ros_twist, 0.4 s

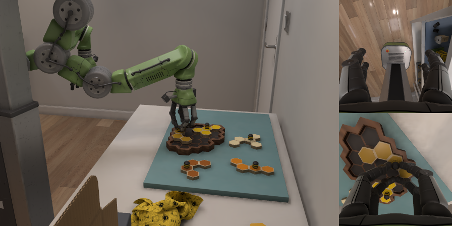R 247 -515 65, 0 -1 -100, 50 87 0, 13, tips 19 -14 146, 18 15 146, -18 6 143, -18 -6 144. L 389 17 97, 0 0 -100, 0 -100 0, 126, tips 18 74 147, 18 -74 147, -18 -74 147, -18 74 147. Base. Camera -837 -947 579, 85 38 -37, 41 -91 0

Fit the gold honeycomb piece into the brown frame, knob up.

right_twist: {linear: {x: 0.000, y: -0.001, z: -0.012}, angular: {x: 0.00, y: 0.00, z: 0.00}}
right_gripper: {position: 0.000}
right_thumb: {thumb_x: 0.000, thumb_y: 0.000, thumb_z: 0.000}
right_index: {index_x: 0.000, index_y: 0.000, index_z: 0.000}
right_middle: {middle_x: 0.000, middle_y: 0.000, middle_z: 0.000}
right_ring: {ring_x: 0.000, ring_y: 0.000, ring_z: 0.000}
left_twist: {linear: {x: 0.000, y: 0.000, z: 0.000}, angular: {x: 0.00, y: 0.00, z: 0.00}}
left_gripper: {position: 0.126}
left_thumb: {thumb_x: 0.000, thumb_y: 0.000, thumb_z: 0.000}
left_index: {index_x: 0.000, index_y: 0.000, index_z: 0.000}
left_middle: {middle_x: 0.000, middle_y: 0.000, middle_z: 0.000}
left_ring: {ring_x: 0.000, ring_y: 0.000, ring_z: 0.000}
cmd_vel: {linear: {x: 0.000, y: 0.000}, angular: {z: 0.000}}
